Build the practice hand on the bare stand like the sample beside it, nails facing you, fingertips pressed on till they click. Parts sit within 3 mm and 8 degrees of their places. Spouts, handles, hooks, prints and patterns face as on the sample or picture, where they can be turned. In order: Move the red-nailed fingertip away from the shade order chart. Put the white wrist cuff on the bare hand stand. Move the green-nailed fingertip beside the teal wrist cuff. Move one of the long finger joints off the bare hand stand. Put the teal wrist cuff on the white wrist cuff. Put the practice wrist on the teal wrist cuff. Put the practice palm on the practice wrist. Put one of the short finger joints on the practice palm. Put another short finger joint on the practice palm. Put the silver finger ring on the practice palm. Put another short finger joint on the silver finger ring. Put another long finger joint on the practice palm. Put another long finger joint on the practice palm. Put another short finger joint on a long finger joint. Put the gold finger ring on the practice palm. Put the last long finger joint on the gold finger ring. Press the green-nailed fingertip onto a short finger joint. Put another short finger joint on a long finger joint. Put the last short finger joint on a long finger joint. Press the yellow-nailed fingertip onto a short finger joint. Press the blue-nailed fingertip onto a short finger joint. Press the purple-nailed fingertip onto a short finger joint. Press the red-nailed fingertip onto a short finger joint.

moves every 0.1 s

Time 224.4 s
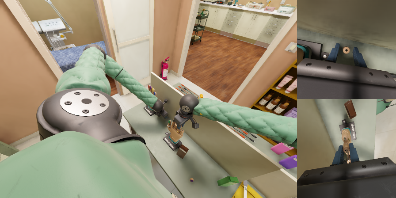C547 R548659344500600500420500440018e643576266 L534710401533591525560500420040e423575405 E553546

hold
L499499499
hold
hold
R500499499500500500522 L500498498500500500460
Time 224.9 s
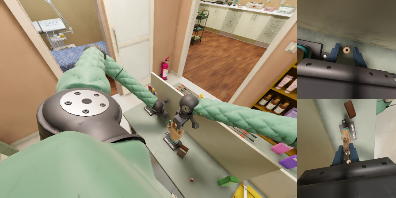C547 R548659344500600500420500440018e643576266 L534710401534591525560500420040e424575405 E553546

hold
hold
R500499498
hold
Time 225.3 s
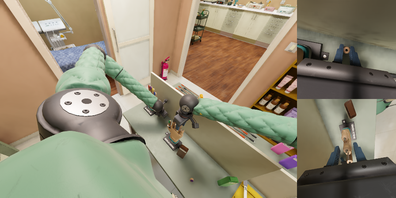C547 R548659344500600500420500440040e643576266 L534710401534591525560500420018e424575405 E553546

hold
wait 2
R499494499
R499485499
R501472498500498500500 L501494497
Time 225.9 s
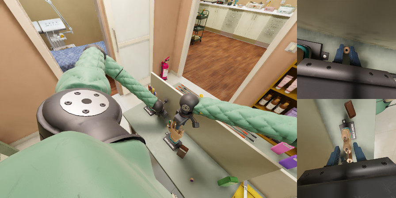C547 R547657344500600500420500440040e643574266 L534710401534591525560500420018e424575405 E553546

R504459497500496500500 L503486494e505497502
R512452495500494500500 L505478491e503493502
R523453491500492500500 L507471489e500490502
R534459487500491500500 L506466491
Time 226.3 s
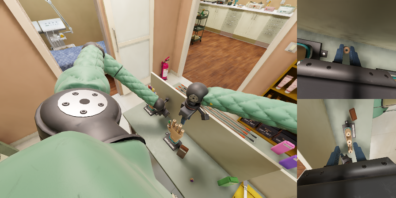C547 R551641343500600500424500435040e648563261 L535704399534591525560500420018e422571405 E553546

R542467485500491500500 L503462495
R546474484500491500500 L500457497
R550479484500491500500 L499449499
R550484483500491500500e519487464 L499446499
